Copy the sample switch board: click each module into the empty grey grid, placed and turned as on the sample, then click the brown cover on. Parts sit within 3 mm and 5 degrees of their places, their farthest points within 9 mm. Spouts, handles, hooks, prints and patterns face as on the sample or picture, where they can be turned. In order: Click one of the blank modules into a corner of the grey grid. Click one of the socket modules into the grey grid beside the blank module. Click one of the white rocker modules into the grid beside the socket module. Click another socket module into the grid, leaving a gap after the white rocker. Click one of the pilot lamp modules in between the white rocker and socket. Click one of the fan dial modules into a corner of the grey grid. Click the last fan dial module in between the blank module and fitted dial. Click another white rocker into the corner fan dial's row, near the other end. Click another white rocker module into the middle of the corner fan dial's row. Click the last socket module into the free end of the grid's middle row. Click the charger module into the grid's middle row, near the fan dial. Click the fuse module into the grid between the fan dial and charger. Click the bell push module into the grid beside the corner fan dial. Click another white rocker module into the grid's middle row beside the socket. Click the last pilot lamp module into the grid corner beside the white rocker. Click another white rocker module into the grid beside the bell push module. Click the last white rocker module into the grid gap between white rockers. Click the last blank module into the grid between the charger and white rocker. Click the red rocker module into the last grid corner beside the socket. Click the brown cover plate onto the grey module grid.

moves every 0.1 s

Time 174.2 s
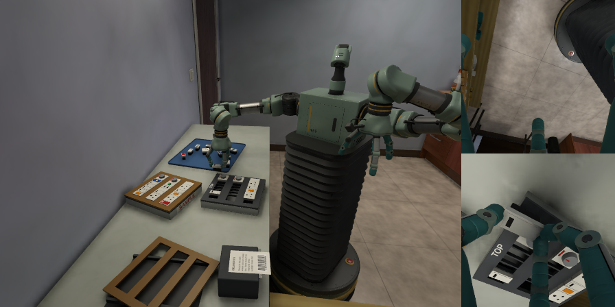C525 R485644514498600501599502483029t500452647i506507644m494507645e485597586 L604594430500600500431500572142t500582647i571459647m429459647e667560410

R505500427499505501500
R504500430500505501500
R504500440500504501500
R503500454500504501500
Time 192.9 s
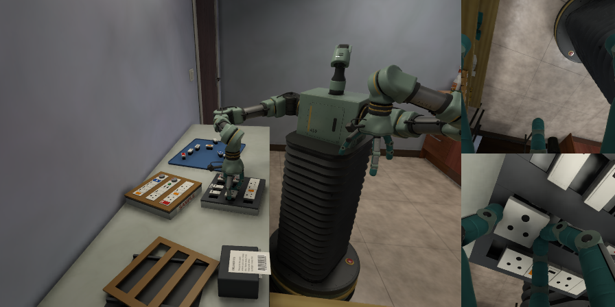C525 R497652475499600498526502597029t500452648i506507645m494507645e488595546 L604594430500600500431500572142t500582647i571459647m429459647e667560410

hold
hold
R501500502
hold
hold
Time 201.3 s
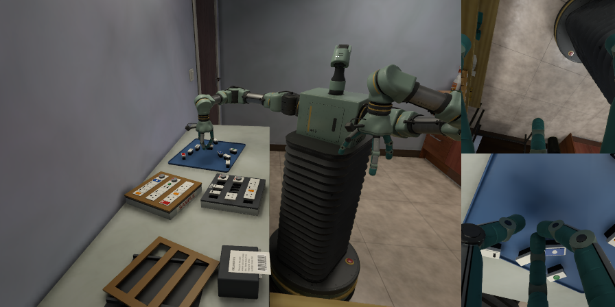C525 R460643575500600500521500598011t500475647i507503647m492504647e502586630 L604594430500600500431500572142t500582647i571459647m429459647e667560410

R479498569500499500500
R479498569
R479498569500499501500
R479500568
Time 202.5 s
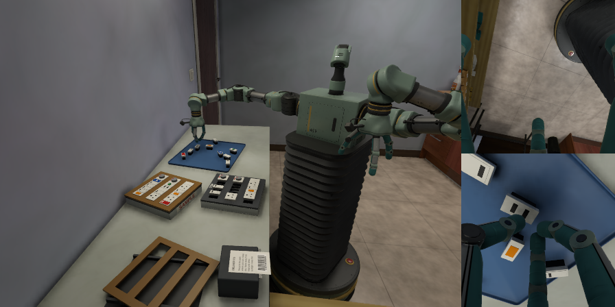C525 R445651618500600500519500598011t500475647i507503647m492504647e512585640 L604594430500600500431500572142t500582647i571459647m429459647e667560410

hold
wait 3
R503498498
hold
hold
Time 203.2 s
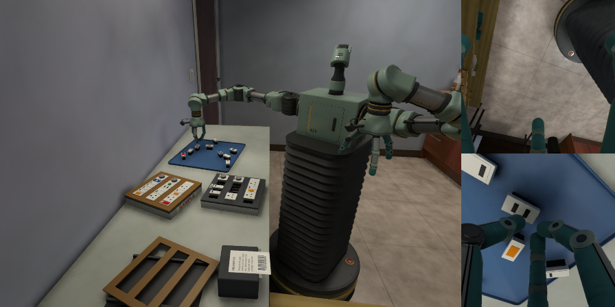C525 R445651618500600500519500598011t500475647i507503647m492504647e512585640 L604594430500600500431500572142t500582647i571459647m429459647e667560410

hold
R501498500
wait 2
Rt500486500i503503500m498502500
Rt500482502
Rt500481502
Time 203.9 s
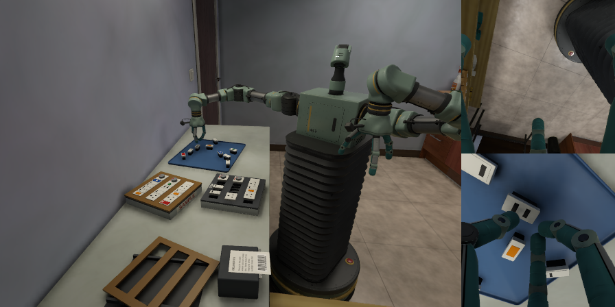C525 R445651618500600500519500598021t500464648i508505647m491505647e512585640 L604594430500600500431500572142t500582647i571459647m429459647e667560410

Rt500481500i502501500
Rt500484499
Rt500487498
hold
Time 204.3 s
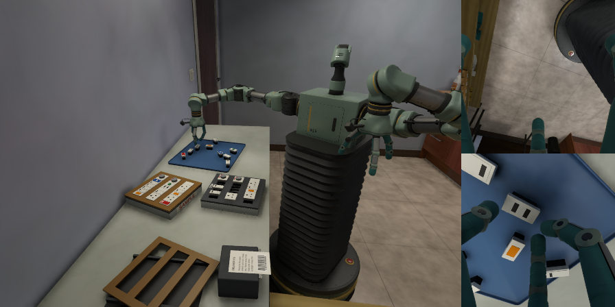C525 R445651618500600500519500598037t500444648i510506647m490506647e512585640 L604594430500600500431500572142t500582647i571459647m429459647e667560410

hold
hold
R502508501
R502517501499500501500
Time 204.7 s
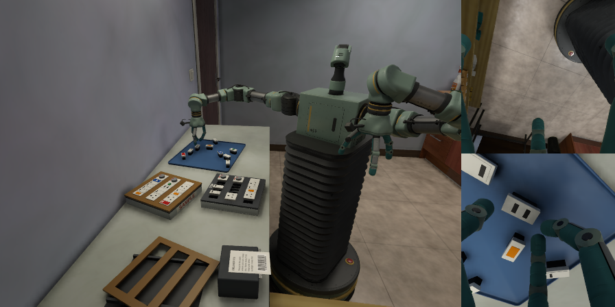C525 R445652618500600500519500598039t500441647i510506647m490506647e512585640 L604594430500600500431500572142t500582647i571459647m429459647e667560410

R502523501
R501521501
R501514500
R501507500
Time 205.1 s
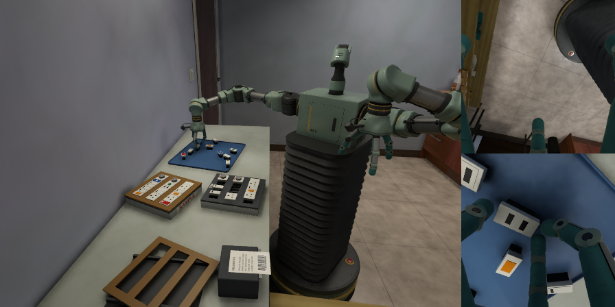C525 R445659618500600499519501598039t500441647i510506647m490506647e511586640 L604594430500600500431500572142t500582647i571459647m429459647e667560410

hold
hold
hold
Rt500513500i492495496m509495494
Rt500522500i489493493m510494494
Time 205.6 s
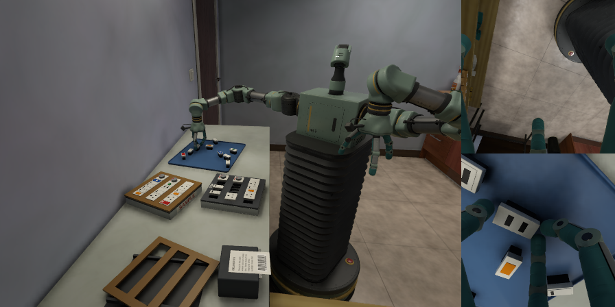C525 R445659618499600499519501598035t500443647i509505646m492505646e511586640 L604594430500600500431500572142t500582647i571459647m429459647e667560410

Ri490494493m509494493
Rt500523497i489493492m512492491
Rt500525496i488491492
Rm511490492
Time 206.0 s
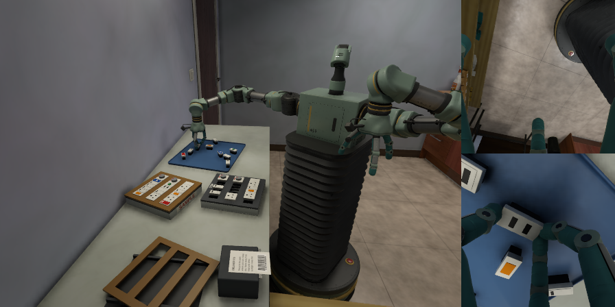C525 R445659618499600499519501598028t500451648i506506645m495506644e511586640 L604594430500600500431500572142t500582647i571459647m429459647e667560410

Rt500523496
Rt500522496i489489491m509490493
Rt500521496
hold
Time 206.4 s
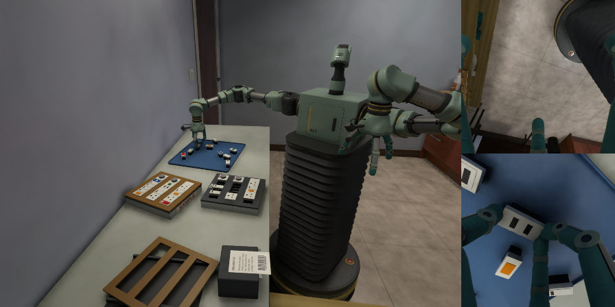C525 R445659618499600499519501598029t500452648i506507645m494507645e511586640 L604594430500600500431500572142t500582647i571459647m429459647e667560410

hold
R501485500
R502471499
R504457493500498500500
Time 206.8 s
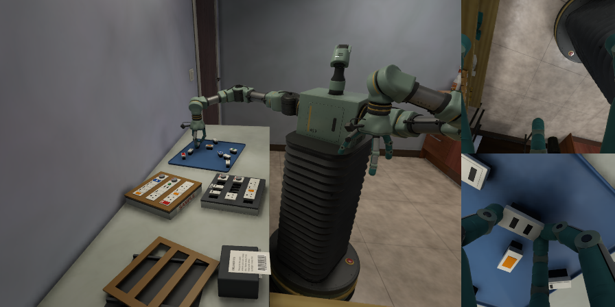C525 R445655618499600499519501598029t500452648i506507645m494507645e512586640 L604594430500600500431500572142t500582647i571459647m429459647e667560410

R508452483500494500500
R514461466500488500500
R520474451500483500500
R524488439500480499500
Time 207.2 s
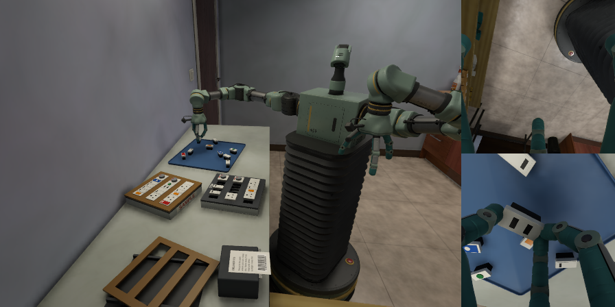C525 R449643607499600499506501600029t500452648i506507645m494507645e512584641 L604594430500600500431500572142t500582647i571459647m429459647e667560410

R526495434500478499500
R527499432500477499500
R527499432499477500500
R527500431499477500500
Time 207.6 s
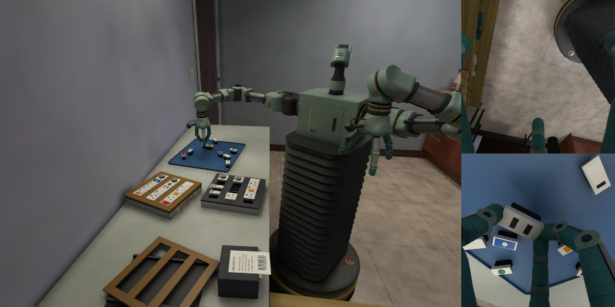C525 R458643586500600499481501598029t500452648i506507645m494507645e509585637 L604594430500600500431500572142t500582647i571459647m429459647e667560410

R527499432499477500500
R527499431499477500500e474503469 Le499499500
R527499432499477499500e472502465
R527499432499477499500e471500462
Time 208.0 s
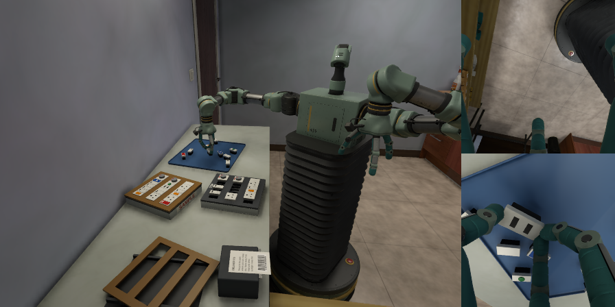C525 R466643564500600499457501590029t500452648i506507645m494507645e501586628 L604594430500600500431500572142t500582647i571459647m429459647e667560410

R527499432499477500500
R527500432499477500500
R527499432499477500500
R528500432499477500500
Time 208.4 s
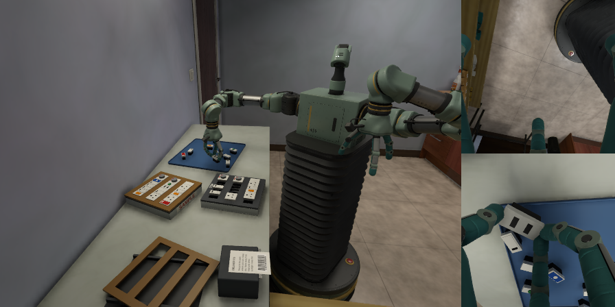C525 R475644543501600499435502576029t500452648i506507645m494507645e493587614 L604594430500600500431500572142t500582647i571459647m429459647e667560410

R527500432499477500500
R527500432499477500500
R527500432499477500500
R527499432499477500500
